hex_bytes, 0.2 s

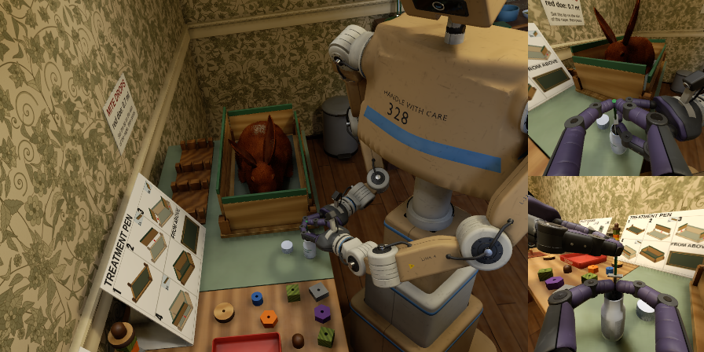R 15 897 862, -78 0 -63, -63 0 78, 1, tips 0 -10 130, 0 7 131. L 24 846 859, -50 26 82, 85 1 52, 0, tips 0 6 145, 0 -10 146. Base. Camera 984, -7 61 79, 99 12 0

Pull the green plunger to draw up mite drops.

800800800800800800FFF8008008008008008008587FD7E6800800800FFA8007ED7F780080C7FA800800800
